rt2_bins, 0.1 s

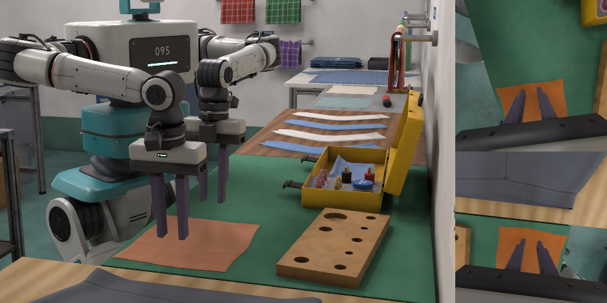R 539 -342 859, -3 7 -100, -92 -40 0, 30. L 451 -144 860, 2 -6 -100, 92 40 -1, 30. Base. Camera 1333 -1075 1265, -65 72 -23, 74 67 -1

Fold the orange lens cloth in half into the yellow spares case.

0 128 126 122 128 128 128 195 128 126 123 128 128 128 195 128 128 128
